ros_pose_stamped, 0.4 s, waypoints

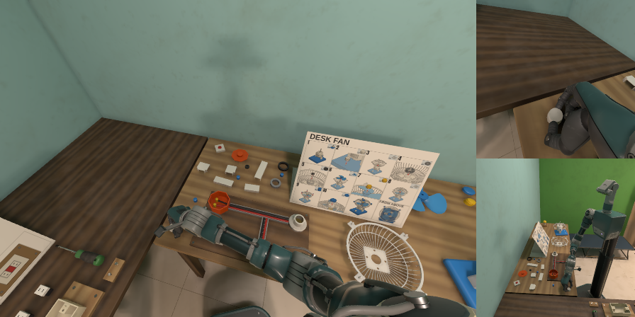R 451 174 3, -13 36 -93, 94 33 0, 12, tips 18 27 106, 18 65 108, 6 43 65, -10 41 58, -22 42 53. Base. Camera 129 -16 726, 65 -12 -75, -19 -98 0
pose: {position: {x: 0.4510, y: 0.1741, z: 0.0026}, orientation: {x: -0.568, y: -0.800, z: -0.112, w: 0.158}}
gripper: {position: 0.0120}
thumb: {thumb_x: 0.0176, thumb_y: 0.0274, thumb_z: 0.1064}
index: {index_x: 0.0184, index_y: 0.0653, index_z: 0.1076}
middle: {middle_x: 0.0061, middle_y: 0.0435, middle_z: 0.0654}
ring: {ring_x: -0.0097, ring_y: 0.0411, ring_z: 0.0578}
little: {little_x: -0.0218, little_y: 0.0418, little_z: 0.0527}
base: {forward: 0.0000, left: 0.0000, turn_left: 0.000}

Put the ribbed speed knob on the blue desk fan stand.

pose: {position: {x: 0.4501, y: 0.1744, z: 0.0153}, orientation: {x: -0.570, y: -0.799, z: -0.112, w: 0.156}}
gripper: {position: 0.0000}
thumb: {thumb_x: 0.0177, thumb_y: 0.0389, thumb_z: 0.1009}
index: {index_x: 0.0198, index_y: 0.0527, index_z: 0.1011}
middle: {middle_x: 0.0061, middle_y: 0.0439, middle_z: 0.0634}
ring: {ring_x: -0.0102, ring_y: 0.0419, ring_z: 0.0568}
little: {little_x: -0.0217, little_y: 0.0419, little_z: 0.0514}
